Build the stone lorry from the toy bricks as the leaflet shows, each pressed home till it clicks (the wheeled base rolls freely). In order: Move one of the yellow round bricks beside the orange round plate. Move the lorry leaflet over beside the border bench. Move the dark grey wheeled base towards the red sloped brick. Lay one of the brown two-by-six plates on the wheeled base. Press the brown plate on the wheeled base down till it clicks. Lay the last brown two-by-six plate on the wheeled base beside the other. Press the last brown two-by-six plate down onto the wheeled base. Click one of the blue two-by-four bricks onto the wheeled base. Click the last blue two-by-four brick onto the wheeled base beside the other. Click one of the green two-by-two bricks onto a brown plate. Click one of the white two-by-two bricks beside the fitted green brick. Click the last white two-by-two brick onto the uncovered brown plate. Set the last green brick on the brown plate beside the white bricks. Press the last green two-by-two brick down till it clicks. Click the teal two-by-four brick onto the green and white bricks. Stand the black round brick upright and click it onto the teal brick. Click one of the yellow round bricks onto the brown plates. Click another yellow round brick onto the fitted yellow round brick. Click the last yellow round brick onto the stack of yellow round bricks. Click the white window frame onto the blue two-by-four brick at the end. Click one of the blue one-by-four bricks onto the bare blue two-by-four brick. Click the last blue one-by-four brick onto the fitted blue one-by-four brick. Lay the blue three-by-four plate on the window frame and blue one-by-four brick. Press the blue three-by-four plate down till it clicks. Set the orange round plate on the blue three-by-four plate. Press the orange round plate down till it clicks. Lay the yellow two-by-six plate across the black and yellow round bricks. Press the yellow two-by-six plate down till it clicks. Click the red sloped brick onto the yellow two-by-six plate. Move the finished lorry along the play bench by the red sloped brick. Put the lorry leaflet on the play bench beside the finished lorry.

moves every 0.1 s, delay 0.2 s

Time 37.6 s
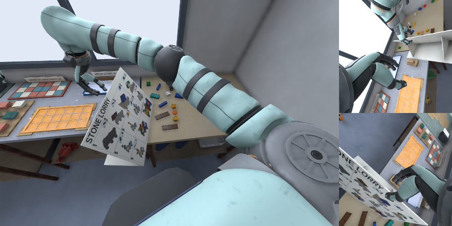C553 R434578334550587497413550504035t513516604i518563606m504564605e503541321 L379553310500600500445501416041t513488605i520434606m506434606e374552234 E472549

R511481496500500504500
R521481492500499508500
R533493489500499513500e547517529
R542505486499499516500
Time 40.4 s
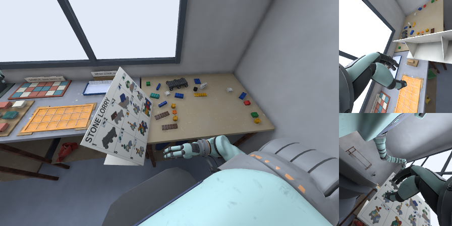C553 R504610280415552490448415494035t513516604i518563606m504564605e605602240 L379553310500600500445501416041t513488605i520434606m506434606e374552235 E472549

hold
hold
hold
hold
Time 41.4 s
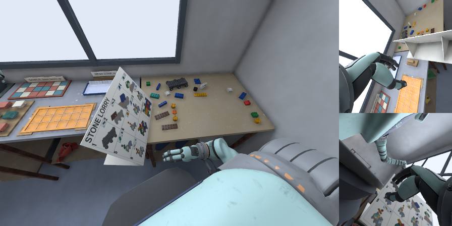C553 R503611278414550489450414493035t513516604i518563606m504564605e604602238 L379553310500600500445500416041t513488605i520434606m506434606e374552235 E472549

B501493487
B502485473
B502478459
B503472448
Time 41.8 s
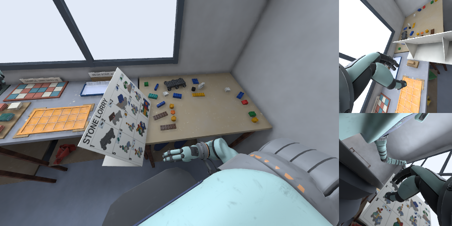C553 R503611279414551489450414493035t513516604i518563606m504564605e605602239 L379553310501600501445501416041t513488605i520434606m506434606e375552235 E472549

R504500501 B503467439
B503464432
B503462428
B503462428
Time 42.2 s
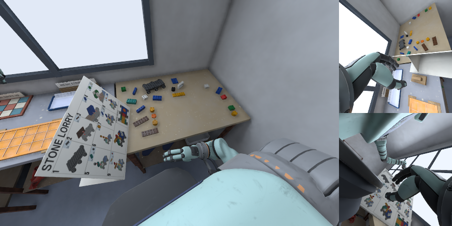C553 R504611278414550489450414494035t513516604i518563606m504564605e603602240 L379553310500600500445500416041t513488605i520434606m506434606e372552230 E472549

B503463430
B503466436
B502470444
B502476455
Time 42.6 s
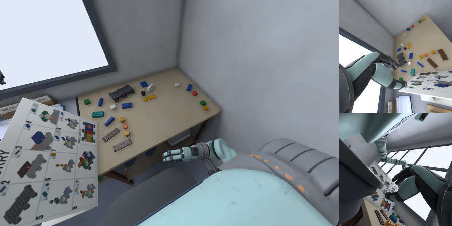C553 R503611278414550489450413493035t513516604i518563606m504564605e602602239 L379553310500600500445500416041t513488605i520434606m506434606e372552230 E472549

B502483467
B501490481
B501496491
B503496489
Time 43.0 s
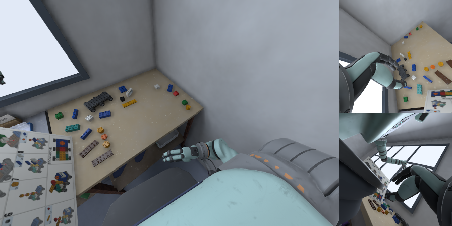C553 R503611278414550488451413494035t513516604i518563606m504564605e602602238 L378553310500600500445500416041t513488605i520434606m506434606e372552232 E472549

B507492478
B511486464
B515481452
B518478442
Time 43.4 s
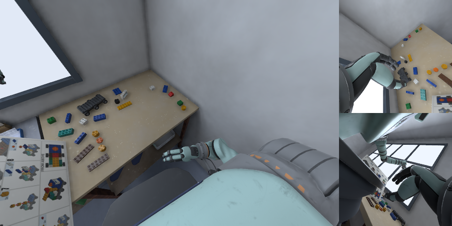C553 R503611279414551489450414493035t513516604i518563606m504564605e605603241 L379553311501600501445501416041t513488605i520434606m506434606e374552234 E472549

B520475434
B521473429
B521472427
B521472427
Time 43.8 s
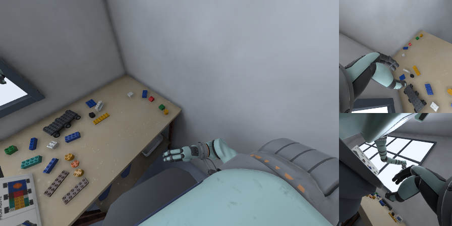C553 R503611278414550489450414494035t513516604i518563606m504564605e603602239 L379553310500600500445500416041t513488605i520434606m506434606e373552229 E472549

B520473431
B518476437
B516479445
B513483456
